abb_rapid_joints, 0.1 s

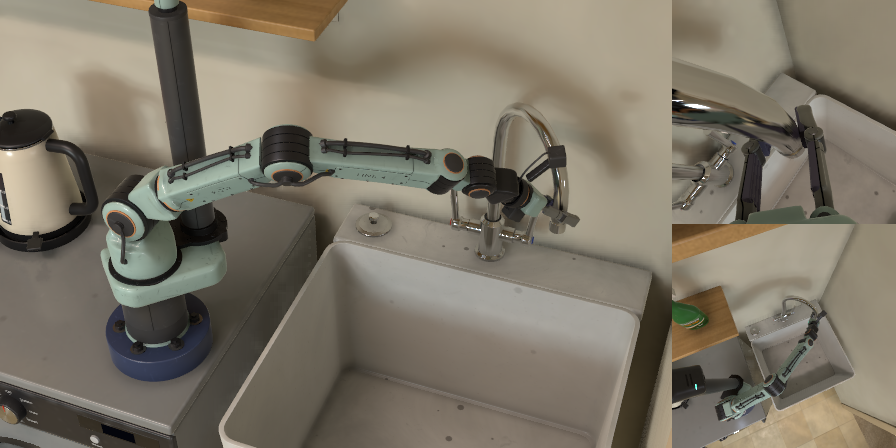R joints -44 54 34 65 -2 21 -36, 229 598 1094, -3 79 -61, 100 3 0, 22. Camera 1206 -166 2092, -71 29 -64, 39 92 -3
MoveAbsJ [-44.4,54.0,34.4,65.5,-1.5,20.5,-35.8], vmax, fine, tool0;
g_MoveTo 21.5;

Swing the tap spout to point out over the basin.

MoveAbsJ [-42.4,46.0,35.1,80.3,5.2,10.1,-28.0], vmax, fine, tool0;
g_MoveTo 0.0;
